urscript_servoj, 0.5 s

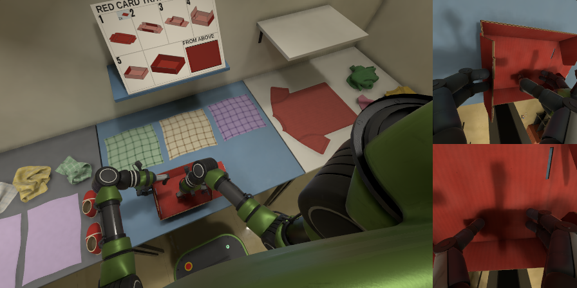R joints -19 -8 92 39 -71 103, 388 -45 18, 0 -1 -100, -5 -100 1, 70, tips 0 -44 144, 12 43 145, -12 43 145. L joints -2 -1 95 55 -92 92, 447 79 101, -1 -26 -97, -5 -96 26, 46, tips 0 32 130, 12 -31 130, -12 -31 131. Torso joints 750. Base. Camera 91 -27 939, 46 -21 -86, -41 -91 0
servoj([-0.3363, -0.1356, 1.6009, 0.6752, -1.2460, 1.8036]) # right
rq_move(114) # right
set_thumb([0.000, -0.044, 0.144]) # right
set_index([0.012, 0.043, 0.145]) # right
set_middle([-0.012, 0.043, 0.145]) # right
servoj([-0.0424, -0.0211, 1.6511, 0.9604, -1.6117, 1.6133]) # left
rq_move(161) # left
set_thumb([0.000, 0.032, 0.130]) # left
set_index([0.012, -0.031, 0.130]) # left
set_middle([-0.012, -0.031, 0.131]) # left
set_torso([0.750])
set_base([0.000, 0.000, 0.0000])

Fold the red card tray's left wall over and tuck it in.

servoj([-0.3305, -0.1332, 1.5762, 0.6882, -1.2340, 1.7830]) # right
rq_move(113) # right
set_thumb([0.000, -0.046, 0.144]) # right
set_index([0.012, 0.042, 0.146]) # right
set_middle([-0.012, 0.042, 0.146]) # right
servoj([-0.0977, -0.0152, 1.6238, 0.9612, -1.5541, 1.6273]) # left
rq_move(165) # left
set_thumb([0.000, 0.032, 0.129]) # left
set_index([0.012, -0.030, 0.131]) # left
set_middle([-0.012, -0.029, 0.131]) # left
set_base([0.000, 0.000, -0.0001])
